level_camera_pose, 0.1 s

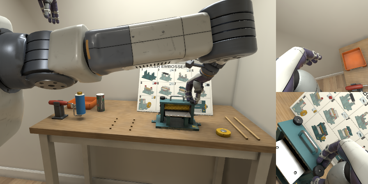R 250 207 702, 0 100 0, -25 0 97, 28, tips 15 25 124, 24 69 125, 6 68 125, -10 40 66, -21 39 60. L -376 -141 760, 0 100 0, 16 0 -99, 96, tips 15 12 123, 21 -106 124, 4 -106 125, -13 -107 122, -28 -104 102. Base. Camera 335, 0 24 97, 100 -1 0
R563552425500600500475500597028t500500500i500500500m500500500r500500500l500500500 L406465440500600500516500401096t500500500i500500500m500500500r500500500l500500500 B500500500

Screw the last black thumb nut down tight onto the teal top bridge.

R563552425500600500475500597022t500503500i499496500m500496500
